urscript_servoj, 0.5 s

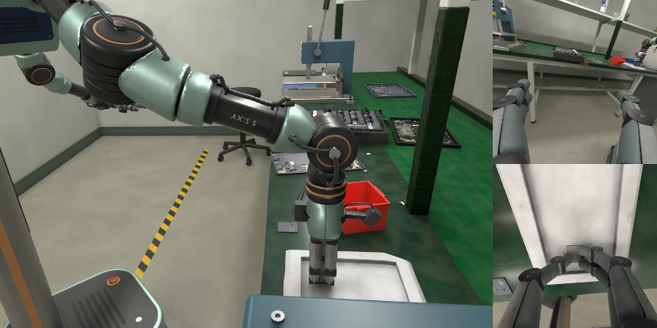R joints 0 61 45 69 -70 97, 301 -733 773, -1 0 -100, -75 -66 1, 6, tips 0 -11 145, 12 12 146, -12 13 146. L joints 7 33 45 126 -84 -21, 480 347 821, 51 -86 -10, -85 -51 14, 126, tips 0 75 145, 12 -74 147, -12 -74 147. Torso joints 732. Camera -78 -1029 1191, 56 72 -41, 78 -63 -4
servoj([-0.0067, 1.0670, 0.7885, 1.1968, -1.2200, 1.7012]) # right
rq_move(242) # right
set_thumb([0.000, -0.011, 0.145]) # right
set_index([0.012, 0.012, 0.146]) # right
set_middle([-0.012, 0.013, 0.146]) # right
servoj([0.1255, 0.5835, 0.7912, 2.2030, -1.4624, -0.3704]) # left
rq_move(0) # left
set_thumb([0.000, 0.075, 0.145]) # left
set_index([0.012, -0.074, 0.147]) # left
set_middle([-0.012, -0.074, 0.147]) # left
set_torso([0.732])

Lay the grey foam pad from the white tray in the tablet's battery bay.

servoj([-0.1011, 1.1410, 0.8906, 1.2868, -1.2278, 1.7657]) # right
rq_move(255) # right
set_thumb([0.000, -0.006, 0.143]) # right
set_index([0.012, 0.009, 0.145]) # right
set_middle([-0.012, 0.009, 0.145]) # right
